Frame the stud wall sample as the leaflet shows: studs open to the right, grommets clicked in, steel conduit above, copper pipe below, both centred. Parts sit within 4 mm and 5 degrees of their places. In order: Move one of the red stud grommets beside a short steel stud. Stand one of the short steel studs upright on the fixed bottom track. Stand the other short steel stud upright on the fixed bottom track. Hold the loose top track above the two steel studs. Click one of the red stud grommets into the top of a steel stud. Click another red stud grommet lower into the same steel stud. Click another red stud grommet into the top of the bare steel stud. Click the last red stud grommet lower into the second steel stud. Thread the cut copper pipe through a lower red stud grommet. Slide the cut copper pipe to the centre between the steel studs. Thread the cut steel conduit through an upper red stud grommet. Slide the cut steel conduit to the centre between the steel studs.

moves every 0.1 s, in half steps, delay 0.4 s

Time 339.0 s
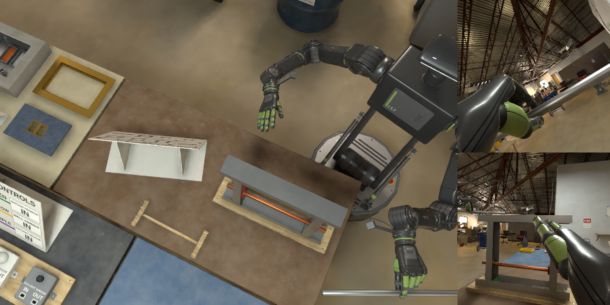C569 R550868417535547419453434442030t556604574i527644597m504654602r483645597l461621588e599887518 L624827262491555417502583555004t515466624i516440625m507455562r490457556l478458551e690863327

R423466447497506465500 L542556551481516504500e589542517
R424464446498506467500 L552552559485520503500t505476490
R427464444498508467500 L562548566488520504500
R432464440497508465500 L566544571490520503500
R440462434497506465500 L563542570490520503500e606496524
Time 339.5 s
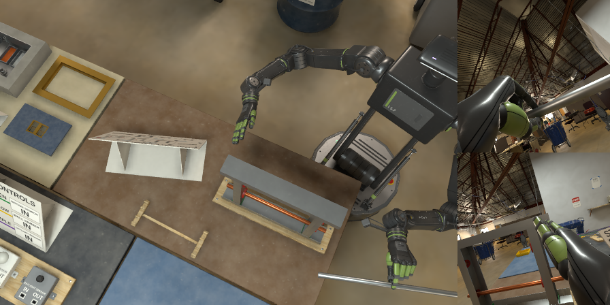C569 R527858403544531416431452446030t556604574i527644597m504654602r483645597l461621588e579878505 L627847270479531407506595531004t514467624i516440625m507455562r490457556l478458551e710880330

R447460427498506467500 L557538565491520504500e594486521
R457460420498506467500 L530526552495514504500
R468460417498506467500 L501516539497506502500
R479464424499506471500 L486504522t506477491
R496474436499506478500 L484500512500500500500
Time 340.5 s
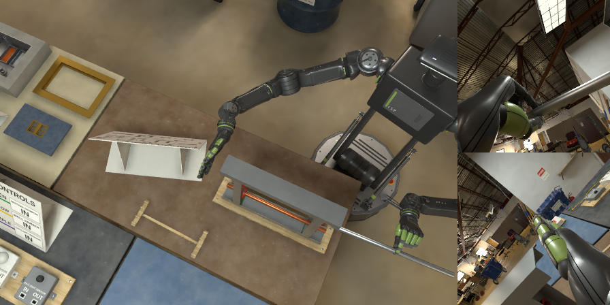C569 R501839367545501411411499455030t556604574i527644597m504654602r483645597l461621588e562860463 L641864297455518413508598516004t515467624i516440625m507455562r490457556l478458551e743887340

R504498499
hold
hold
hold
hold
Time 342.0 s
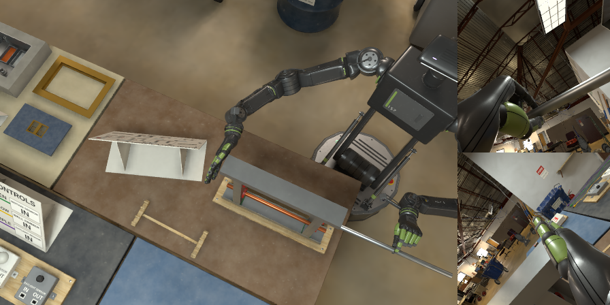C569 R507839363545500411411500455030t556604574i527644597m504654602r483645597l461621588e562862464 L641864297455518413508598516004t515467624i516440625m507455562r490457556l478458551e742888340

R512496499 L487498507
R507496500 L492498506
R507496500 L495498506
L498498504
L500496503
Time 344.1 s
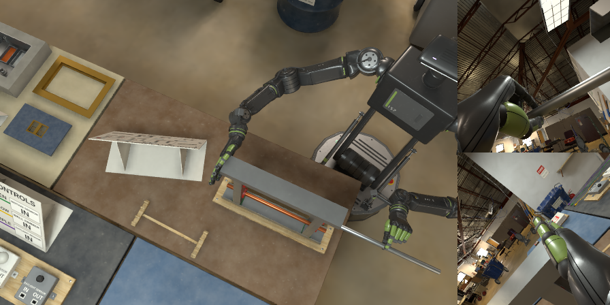C569 R510839362545500411411500455030t556604574i527644597m504654602r483645597l461621588e562863467 L633864301454518413504598518004t515467624i516440625m507455562r490457556l478458551e733893342

L436500534
L436498534
L437498536
L437500536
L437500533
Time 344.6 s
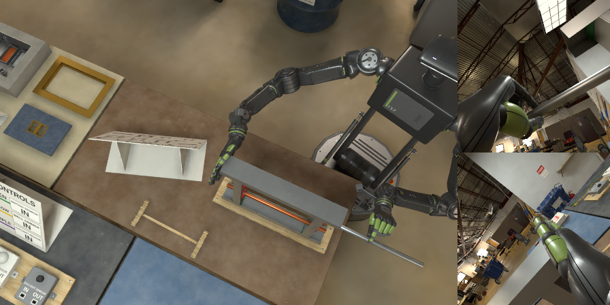C569 R510839362545500411411500455030t556604574i527644597m504654602r483645597l461621588e562863467 L619865308454518413504598518004t515467624i516440625m507455562r490457556l478458551e720897344

L442498529e437494516
L454498526
L470498517
L483498510
L494498505
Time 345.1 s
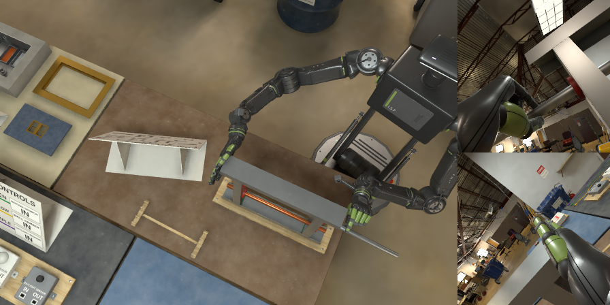C569 R510839362545500411411500455030t556604574i527644597m504654602r483645597l461621588e562863467 L600865318454518413504598518004t516467624i516440625m507455562r490457556l478458551e700899350

hold
hold
L503496500
L501496502
L498494504
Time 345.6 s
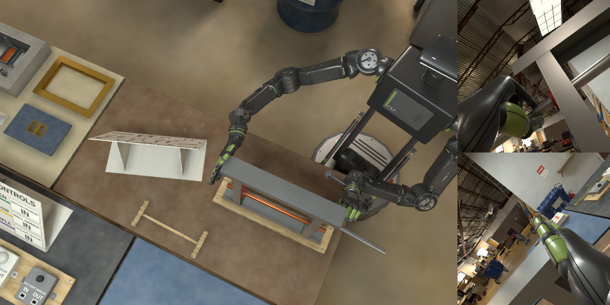C569 R510839362545500411411500455030t556604574i527644597m504654602r483645597l461621588e562863467 L593865321454518413504598518004t517466624i516440625m507455562r490457556l478458551e692898353

L497492507
L493492507
L490492510
L485494511
L485496511
L487496509
L490496507
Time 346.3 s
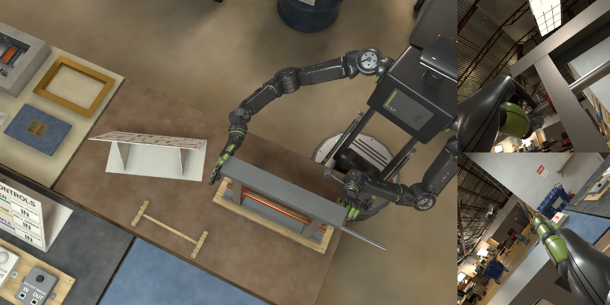C569 R510839362545500411411500455030t556604574i527644597m504654602r483645597l461621588e562863467 L592864322454518413504598518004t516467624i516440625m507455562r490457556l478458551e690898354

L495496504
L498496504
L501496502
hold
hold
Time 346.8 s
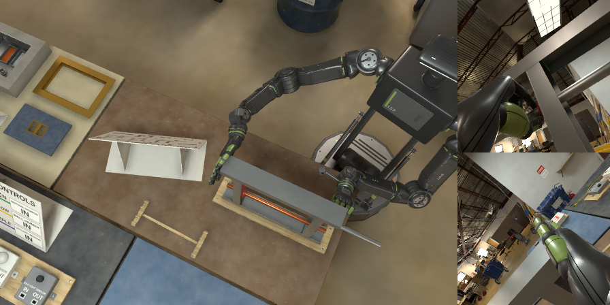C569 R510839362545500411411500455030t556604574i527644597m504654602r483645597l461621588e562863467 L587863325454518413504598518004t516467624i516440625m507455562r490457556l478458551e685897356

hold
hold
hold
L504496499
Lt502476491i503520492
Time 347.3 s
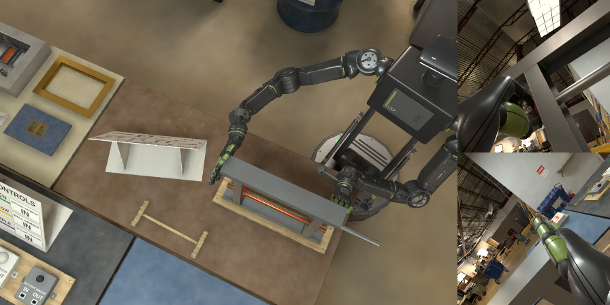C569 R510839362545500411411500455030t556604574i527644597m504654602r483645597l461621588e562863467 L587863325454518413504598518004t516467624i516440625m507455562r490457556l478458551e685897356

hold
hold
L504498499t502488496i502511496
Lt501500500i500501500
L503498500t502502500i500498500
Lt501504500i500496500
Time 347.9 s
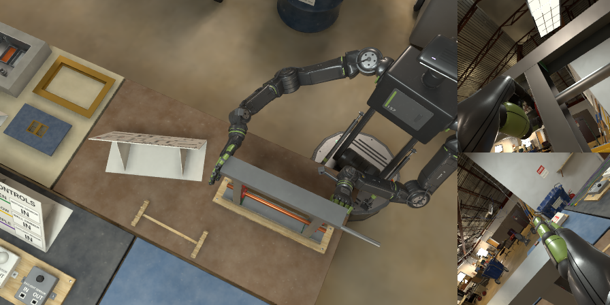C569 R510839362545500411411500455030t556604574i527644597m504654602r483645597l461621588e562863467 L587863325454518413504598518004t515466624i516440625m507455562r490457556l478458551e685897356

Lt501510500i500490500m500500502r500501502l500501501
Lt500510499i499489500m500501507r500504504l501503503
Lt500507500i500493500m499500507r500501505l500501504
Lt500502500i500498500m499500506r500501503l500501503
L509498499m499500506r500500506l501500506
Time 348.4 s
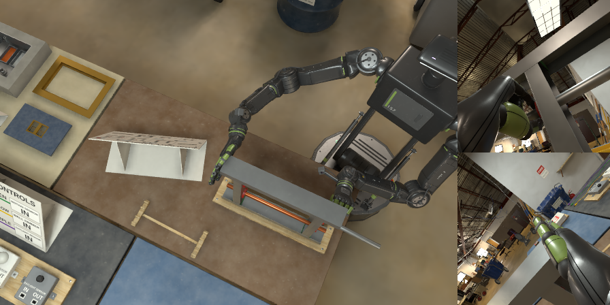C569 R510839362545500411411500455030t556604574i527644597m504654602r483645597l461621588e562863467 L587863325454518413504598518008t515470624i516438625m507455562r490457556l478458551e685897356

L518498494t500499500
L534500483r500501505
L553500474r500500502e547504476
L571500466e564504469
L586500458e580504467
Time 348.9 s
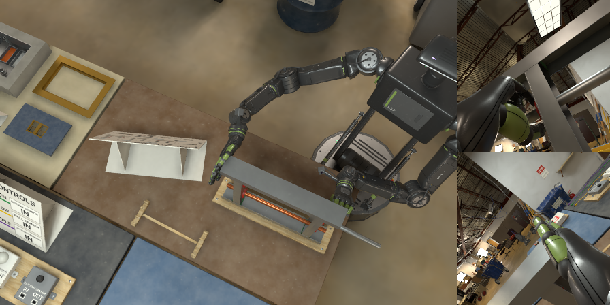C569 R510839362545500411411500455030t556604574i527644597m504654602r483645597l461621588e562863467 L587863325454518413504598518021t515478624i515429625m506456571r490459561l478460555e685897356

L593500455e588502468
L595498454e591494472
L587498457
L575498463
L559500472
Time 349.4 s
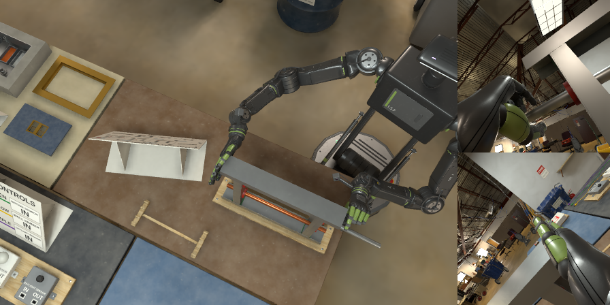C569 R510839362545500411411500455030t556604574i527644597m504654602r483645597l461621588e562863467 L602864317454518413504598518021t515478624i515428625m506457574r490460566l479460559e701899349

L539500482
L522498489
hold
hold
hold
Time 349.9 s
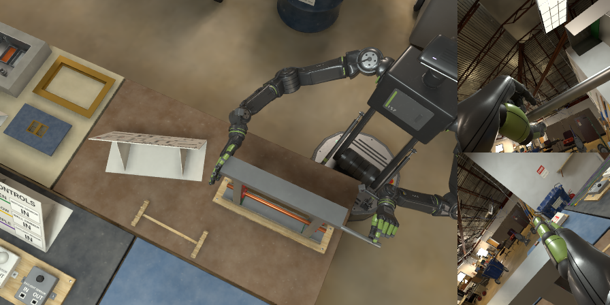C569 R510838362545500411411500455030t556604574i527644597m504654602r483645597l461621588e562863467 L624864306454518413504598518021t515478624i515428625m506457574r490460566l479460559e723896343

hold
L504498502
L505498504
L505498504
hold
